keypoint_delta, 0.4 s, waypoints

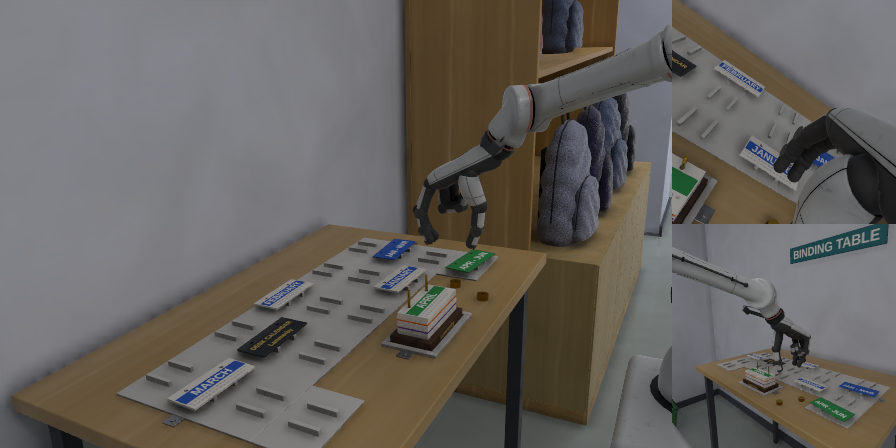R 213 415 1211, -1 100 -2, -84 0 55, 64, tips 21 23 177, 34 109 178, 9 109 178, -14 56 92, -30 55 84. Base. Camera 542, -1 30 95, 100 5 0

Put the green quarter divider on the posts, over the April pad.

R567547643500501499505500506t500500500i500499500m500500500r500501502l500500500 B500500500
